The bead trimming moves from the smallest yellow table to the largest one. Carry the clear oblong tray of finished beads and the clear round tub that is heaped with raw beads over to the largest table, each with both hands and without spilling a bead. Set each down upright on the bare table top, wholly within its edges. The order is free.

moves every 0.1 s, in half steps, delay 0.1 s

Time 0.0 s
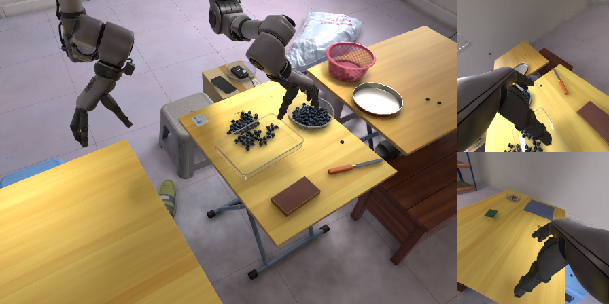C549 R425660407519594471416500445096t515488623i526605624m505606625r484606622l460602603e390652492 L552670439506599489411500455096t515512623i526395624m505394625r484394622l460398603e501639511

hold
B503504502
B509513507
B518526514
B526538520
B531545524
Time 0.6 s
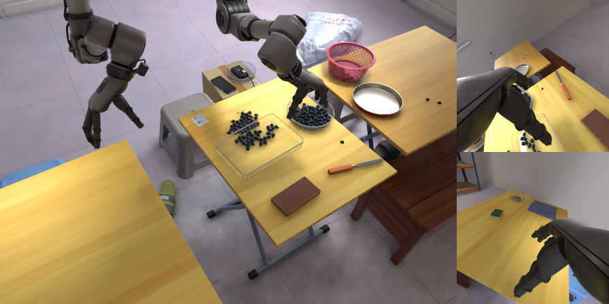C549 R437660405520594472418500443096t515488623i526605624m505606625r484606622l460602603e397652490 L562670441506599489412500452096t515512623i526395624m505394625r484394622l460398603e507639511

B531546524
B529544523
B525538520
B519527514
B510513507
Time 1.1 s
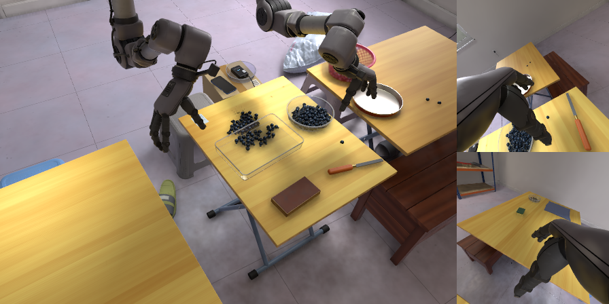C549 R474660404522594473422500437096t515488623i526605624m505606625r484606622l460602603e429652485 L596669449507599489416500446096t515512623i526395624m505394625r484394622l460398603e537639515

hold
hold
hold
hold
hold
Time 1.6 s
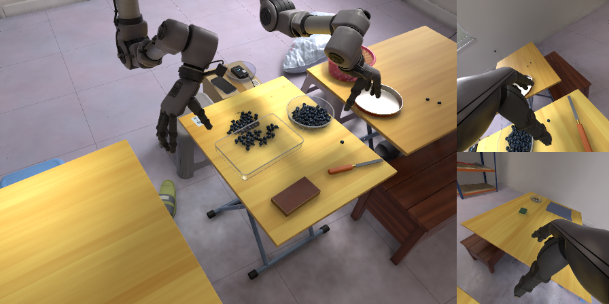C549 R478660404522594473423500436096t515488623i526605624m505606625r484606622l460602603e434652484 L600670450507599489417500445096t515512623i526395624m505394625r484394622l460398603e542639516

hold
hold
hold
hold
R496488472483498505500t500502501i500498501m500498500r500498500l500498501 L527496499497506482500t500498501i500502501m500502500r500503500l500502501
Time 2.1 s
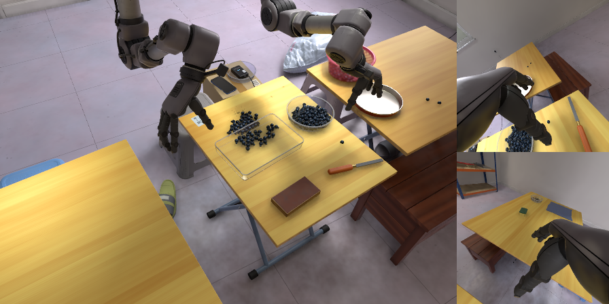C549 R479660404522594474423500436096t515488623i526605624m505606625r484606622l460602603e434652484 L601669450507599489417500445096t515512623i526395624m505394625r484394622l460398603e542639516

R493474444465496508500t500505501i499495501m500494500r501494500l501496502 L552492500494512464500t500495501i499505501m500506500r501506500l501504502
R492464434456492512500t500509501i499491501m500491500r501491500l501494503 L561486502494518456500t500491501i499509501m500509500r501509500l501506503
R495458435452490513500t500510501i499490500m500489500r501490500l501494503 L560478500496520454500t500490501i499510500m500511500r501510500l501506503
R500452438448488516500t500511500i499490500m500489500r501490500l501494503 L555470497496522449500t500490500i499510500m500511500r501510500l501506503
R504448445449486518500t500510500i499490500m500489500r501490500l502493503 L548466495496526447500t500490500i499510500m500511500r501510500l501507503
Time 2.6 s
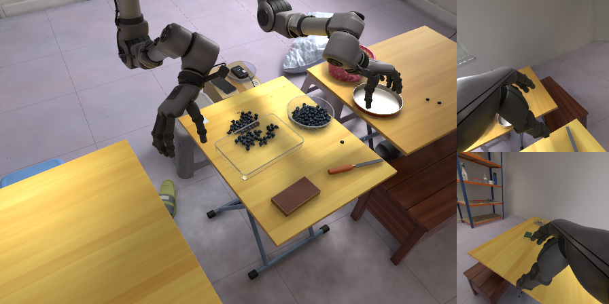C549 R478653390517584449428476436084t515497624i525596626m505597625r485597622l462596606e433652485 L614666450533593484414523454084t515503624i525404626m505403625r485403622l462404606e539642521

R510444452448482523500t500511500i499490500m500490500r501489500l502492502 L538460494500530446500t500489500i499510500m500511500r501510500l502508502
R514442461449480524500t500511500i499490500m500489500r501489500l502491501 L528456495502532448500t500489500i499510500m500511500r501511500l502509501
R525442470449476526500t500511500i499490500m500489500r501489500l502490500 L514452490504534447500t500489500i499510500m500511500r501511500l502510500
R534444480450472530500t500510500i499489500m500489500r501489500l502491500 L502452485506536446500t500490500i499511500m500511500r501511500l502509500
R543448490451468532500t500509500i499489500m500489500r501489500l502490500 L486454481510540445500t500491500i499511500m500511500r501511500l502510500
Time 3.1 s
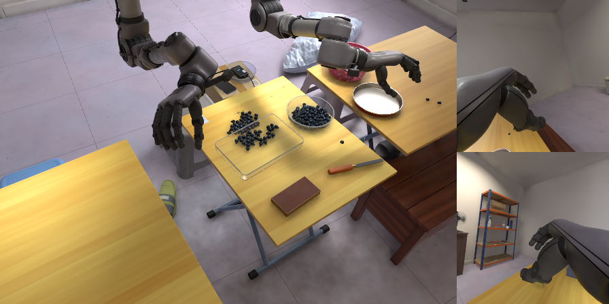C549 R481637377515556419447435445051t515514625i523580626m505580625r486580622l465582609e433653488 L624654448566569470425562477051t515487625i523420626m505421625r486420622l465418609e534647530

R550458501455466533500t500509500i499494500m500495500r500495500l502490500 L474460482515542448500t500491500i499506500m500505500r500505500l502510500
R559468513458464536500t500504500i499494500m500495500r500495500l501495500 L459470480517544450500t500496500i499506500m500505500r500505500l501505500
R566478521459462540500t500503500m500496500r500497500l501495500 L449478479520548451500t500497500m500503500r500504500l501505500
R571494530464460543500t500502499i500497499m500499499r500497500 L435490481523550454500t500498499i500503499m500501499
R570510537468458544500t501513497i499493498m500497499 L429498484526548458500t501488497i499507498m500503499
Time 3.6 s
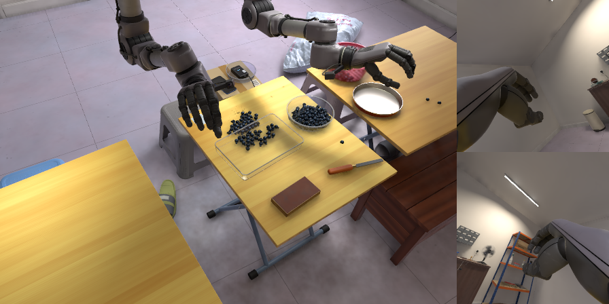C549 R498625378531526409493405471028t515524625i522567626m505568625r487568622l467569609e433653491 L615643441575539447464592516028t515476625i522433626m505432625r487432622l467430609e527651540

R558518536477464537500t500502500i500500499m500499500 L435510489524542466500t500498500i500500499m500501500
R546524533483470529500t500505499i500498500m500498500 L444514493520534474500t500496499i500502500m500501500
R539524529487474527500t499495501i500503501m500500501 L449514495517530479500t500491498i500504499m500503499e483502521
R541532534488470530500i500502501e503500510 L442524499523534477500t499503501i500498501m500500501e479502522
R546552546486464539500 L425540506530540475500m500499501
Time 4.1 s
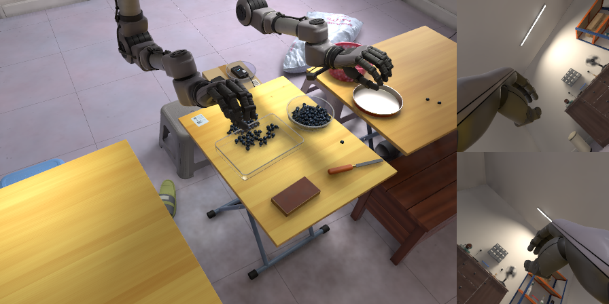C549 R512630387549522416529405492021t515529624i522565625m505566625r487567622l468568609e431653493 L599646438564533431499591542014t516466622i522438624m505435624r487433622l468432609e523652549

R547574560488458547500 L413556516536546473500
R538584564491458550500 L408566527541548474500
R528592565493458552500 L411574537543548476500
R518596566497458551500 L416580548544546480500
R503598565501460549500 L423580559545544482500
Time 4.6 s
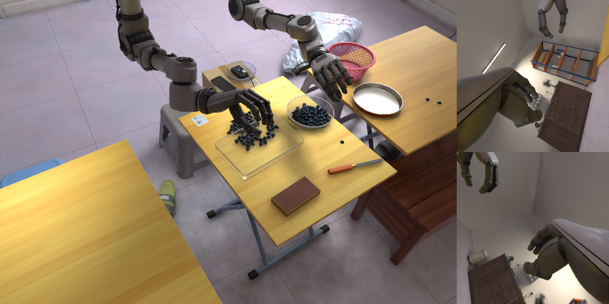C549 R523652404564540434565426519025t515527624i522567625m505567626r487567622l468568609e432653497 L575663444543547423540567563025t515473624i522433625m505433626r487433622l468432609e516653559

R491598565503462549500 L429578567546542485500
R480598564507464548500 L437574573544538488500
R473590559508466545500 L445568577543534490500
R464584558508468543500 L449564580542532493500
R457576553509472541500 L458556582540528495500
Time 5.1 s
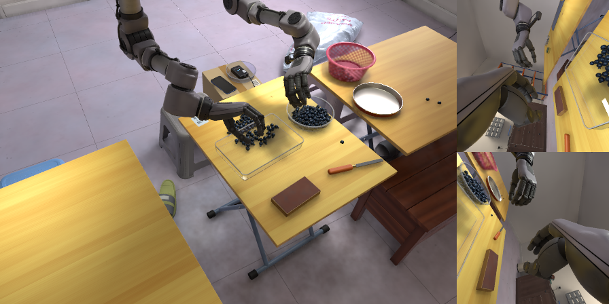C549 R519678421558569457581457541025t515527624i522567625m505567626r487567622l468568609e431653499 L557683463525572435569534564025t515473625i522433625m505433626r487433622l468432609e511652568

R452572553511474541500 L463550585538526496500
R449564549511476539500 L467542584536524496500
R458546536510482530500 L474532565529518498500
R480520516506492515500 L488516532515510500500
R496504501502498506500
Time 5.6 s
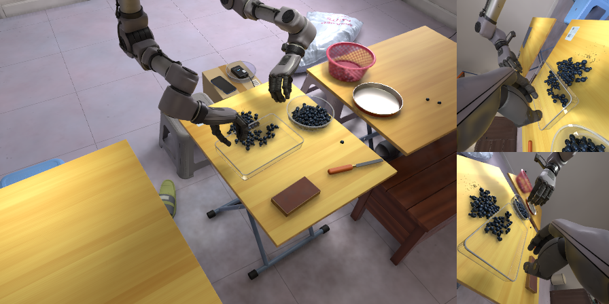C549 R506695434540588474581479555025t515527624i522567625m505567626r487567622l468568609e430653501 L548695484517588455581514557025t515473625i522433625m505433626r487433622l468432609e508650575

hold
hold
R498512501 L498512501
R498526499 L496524499
R498538494500498500500 L495538495500498500500
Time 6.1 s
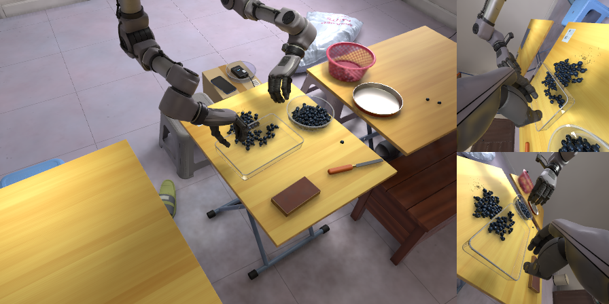C549 R506696434539588474581480555025t515527624i522567625m505567626r487567622l468568609e431653501 L548696484516588456582513556025t515473625i522433625m505433626r487433622l468432609e508650575

R499544488500496500500 L492546494500496500500
R498554484 L492554492502496499500
R496560485500498500500 L490560492502496499500
R498560492499498498500 L493560496
R499558496 L496558501
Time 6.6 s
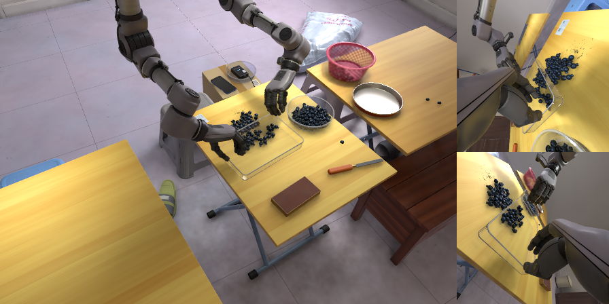C549 R505711431540588475580480557025t515527624i522567625m505567626r487567622l468568609e431653495 L546711482517589457580513558025t515473625i522433625m505433626r487433622l468432609e507651572

R500548500 L501548502
R501538502 L501538502
R500520500 L500520500
R500506500 L500506500
hold
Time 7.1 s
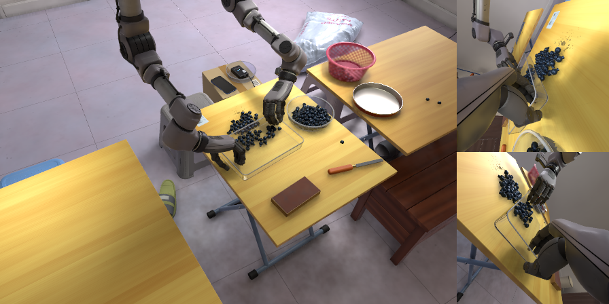C549 R505720431541588475579479557025t515527624i522567625m505567626r487567622l468568609e432653492 L546720482517589457580513558025t515473625i522433625m505433626r487433622l468432609e509651571

hold
hold
hold
hold
Rt500501501i500498500m500497500r500498500l500498500 L502500501t500497500i500502500m500502500r500502500l500502500
R498500499t500504501i500495500m500494500r500495500l501495500 L505500503t500494500i500505500m500505500r500505500l501505500
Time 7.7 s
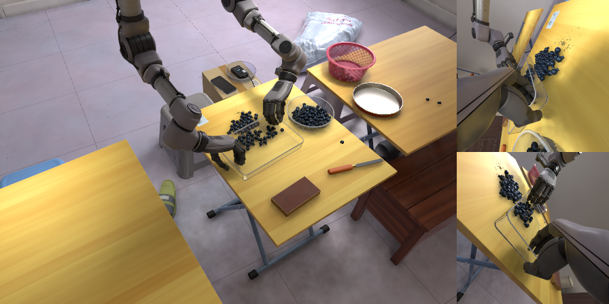C549 R505720431540588475579480557025t515527624i522567625m505567626r487567622l468568609e433653492 L546720482517589457580513558025t515473625i522433625m505433626r487433622l468432609e509651571

Rt500505500r500495500 L505500503m500505500
Rt500506500i499495500m500494500r500495500l501495500 L502500501t500495500i499505500m500506500r500505500l501505500
Rt500506500i499495500m500494500r500495500l501495500 Lt500495500i499505500m500506500r500505500l501505500
Rt500505500i499495500m500494500r500495500l501495500 Lt500495500i499505500m500506500r500505500l501505500
Rt500506500i499494500m500494500r500494500l501495500 Lt500495500i499506500m500506500r500505500l501505500
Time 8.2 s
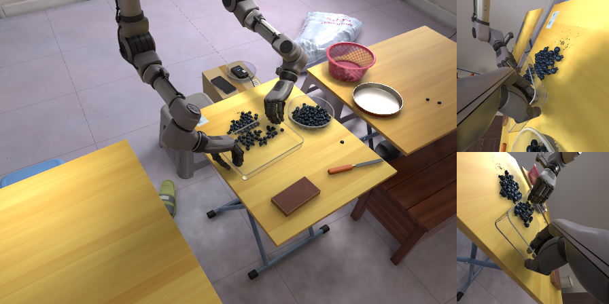C549 R505720431540588475579480557011t515533625i522560626m505558626r488561622l469561609e432653492 L546720483517589457580513558011t515466625i522440626m505441626r488440622l469439609e510651572

Rt500506500i499494500m500494500r501494500l501495500 Lt500495500i499506500m500506500r500505500l501505500
Rt500506500i499494500m500499499r501494500l501495500 Lt500495500i499506500m500505500r500505500l501505500
Rt500502499i500498499m500497498r500498499l501495500 Lt500497500i500503499m500502499r500506500l501505500
R500496500t502517493i499491496m500493496r500496498l501494500 L500494500t502484494i499509496m500505497r500503499l501506500
R500488500t504532483i499484491m500489494r501493497 L502488501t505469483i499516491m500509494r500506497
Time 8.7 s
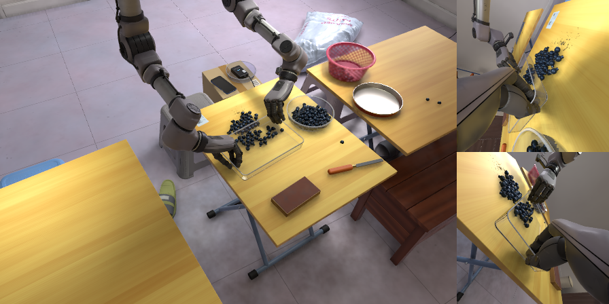C549 R505720431540588475579480557000t515539625i521553626m505554626r489555622l471553609e432653492 L546720483517589457580513558000t514461625i521447626m505446626r489446623l471447609e510651572

R499474498t506540476i498479489m500486493r501493497 L502474501t507459475i498522489m500513493r501508496
R501462498 L500462500t507461476i498522489r501507497
R504450493500500500500i498479489r501492496l500499500 L501452496m500513493l500501500
R507444488 L507446488i498523488
R518444474 L519444472r501508496
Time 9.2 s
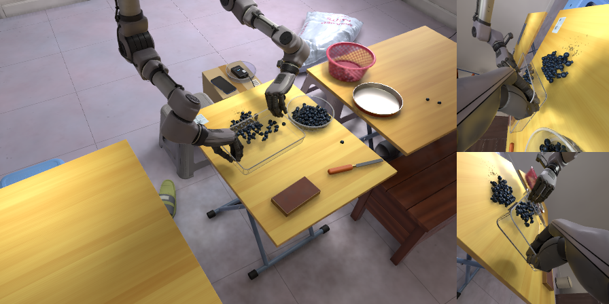C549 R505711430540588475579480558000t514542624i521553625m505554626r489555622l472549609e431653494 L546711482517589457580512558000t514458624i521447625m505447626r489446622l472451609e508651573

R528454459 L528452459
R539466446 L537466446
R542480441 L540480441
R539490444 L540492441
R534496449 L536496449
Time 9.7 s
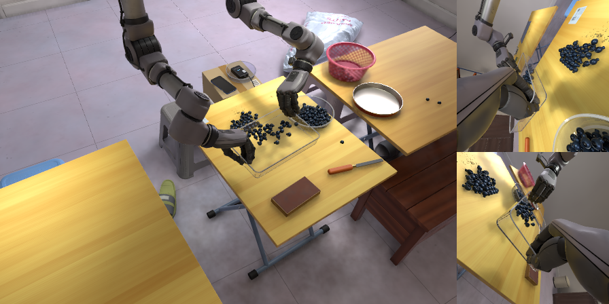C549 R513702419540588475579480558000t514541624i521552625m505554626r489555622l472548609e438652484 L554702472517589457580512558000t514459624i521447625m505447626r489447622l472452609e514653563

R525500462 L525498462
R518500474t508537478 L516500475
R508500490
hold
L499500502
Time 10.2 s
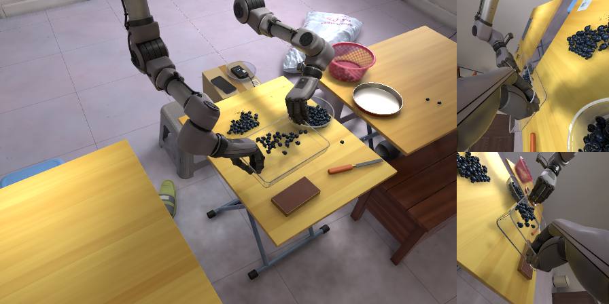C549 R519701410540588476579480558000t514541624i521552625m505554626r489555622l472548609e445649475 L560701462517589457580513558000t514459624i521447625m505447626r489447622l472452609e521653554

R500500500500502500500
hold
B500496500
L500500500 B499488499
L497500497498498501500 B498479498
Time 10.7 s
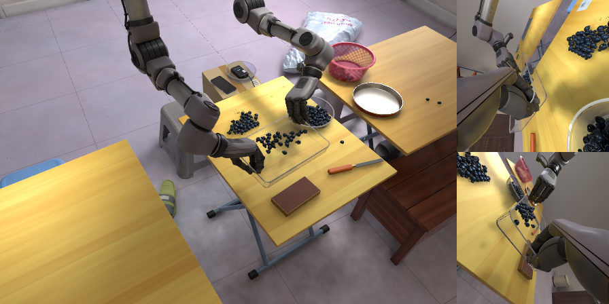C549 R519702410540588475579480558000t514541624i521552625m505554626r489555622l472548609e445649475 L560701462517589457580512558000t514459624i521447625m505447626r489447622l472452609e520653554

L493500496 B498471497
B498464497
B497457497
B497450496
B496445495
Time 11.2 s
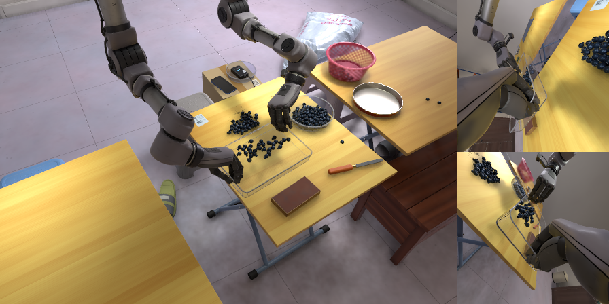C549 R501701400540588475580480557000t514541624i521552625m505554626r489555622l472548609e430649467 L543701452517588456581513557000t514459624i521447625m505447626r489446622l472452609e506653546

B496439495
B496435495
B495432495
B495429494
B495427494
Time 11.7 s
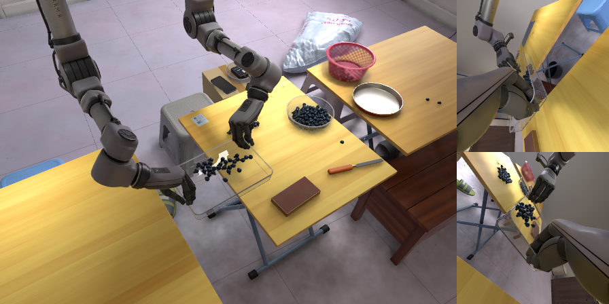C549 R469701382540588474581480555000t514541624i521552625m505554626r489555622l472548609e400649451 L512701433516588456582513556000t514459624i521447625m505447626r489446622l472452609e478653529

B495429494
B495430494
B495432494
B496433495
L498500499 B496437495
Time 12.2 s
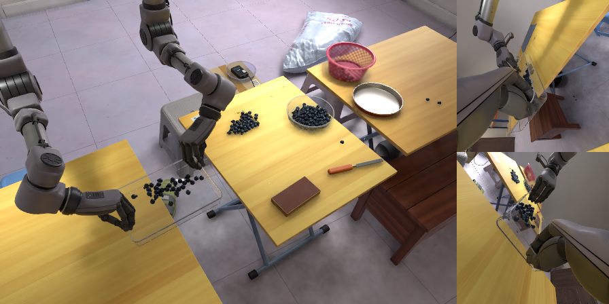C549 R433702364539588473582480553000t514541624i521552625m505554626r489555622l472548609e365649434 L477701414515588456583513554000t514459624i521447625m505447626r489446622l472452609e445653510

B496443495
B496448495
B497454496
Rt509537478m500486492r501491496 B498461497
Lt508462478i498522489m500512494r501509496 B498468498
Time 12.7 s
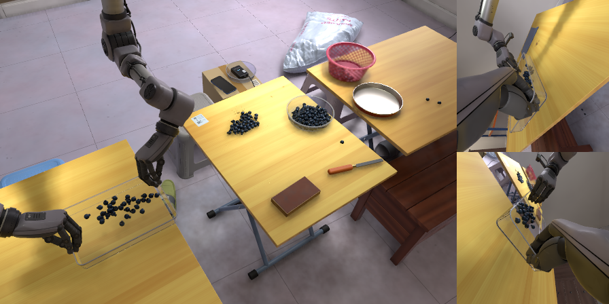C549 R407702351538588473583480552000t514541624i521552625m505554626r489555622l472548609e337649421 L451701400514588455584513553000t514459624i521447625m505447626r489446622l472452609e418653495

B498476498
B499484498
B500492499
hold
hold
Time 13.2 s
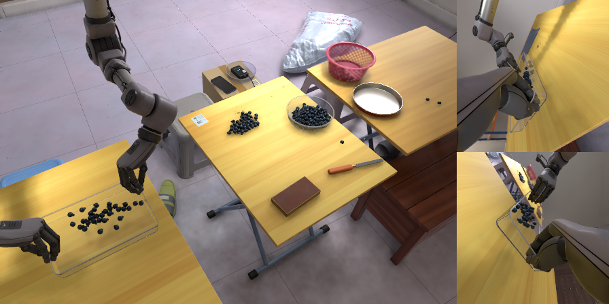C549 R395702345538588472583480552000t515541624i521552625m505553626r489555622l472548609e327649416 L440701394514588455584513552000t514459624i521448625m505447626r489446622l472452609e408653489

hold
hold
hold
hold
hold
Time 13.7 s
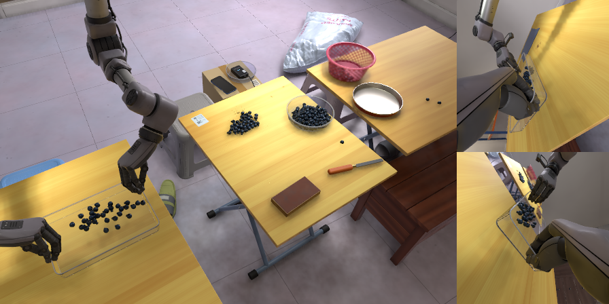C549 R396701345538588472583480552000t515541624i521552625m505553626r489555622l472548609e327649416 L441701394514588455584513552000t514459624i521448625m505447626r489447622l472452609e408653489

hold
hold
R500510500 L500510500
R500522500 L500522500
R500538500 L500538500
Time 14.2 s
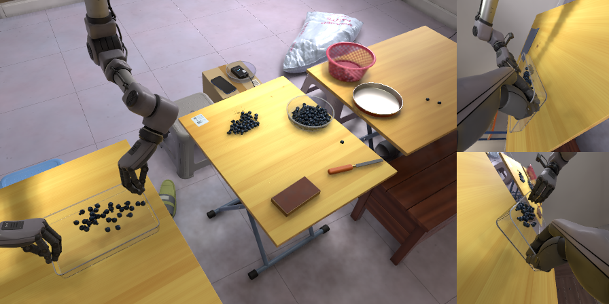C549 R396703345538588472583480552000t515541624i521552625m505553626r489555622l472548609e327649415 L441703394514588455584513552000t515459624i521448625m505447626r489447622l472452609e408653489

R500548500 L500550500
R500554500 L500554500
R500552500t508537478i498480490r501490495 L500550500
R500544500 L500542500
R500528500 L500528500
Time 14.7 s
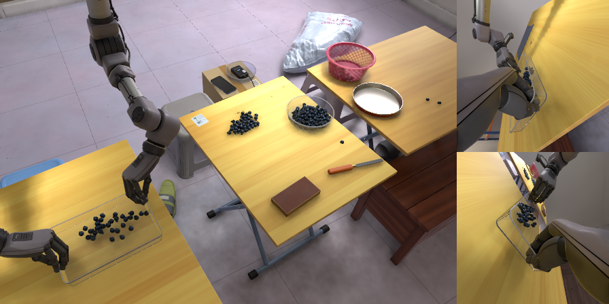C549 R396716345538588473583480552000t515541624i521552625m505553626r489555622l472548609e329648412 L441716394514588455584513552000t515459624i521448625m505447626r489447622l472452609e411653488

R500512500 L501514502
R500504500 L500504500i498521489r501510495
hold
L500500500
hold
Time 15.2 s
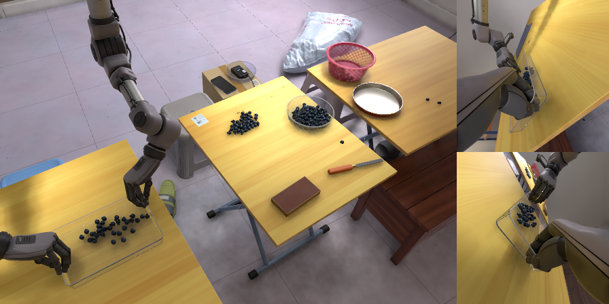C549 R396719345538588472583480552000t515541624i521552625m505553626r489555622l472548609e330647411 L441719394514588455584513552000t514459624i521448625m505447626r489447622l472452609e411653488

R500504500 L500504500
R500510500 L500510500
R500512500 L500512500
R500510500 L500510500
R500512500 L500512500
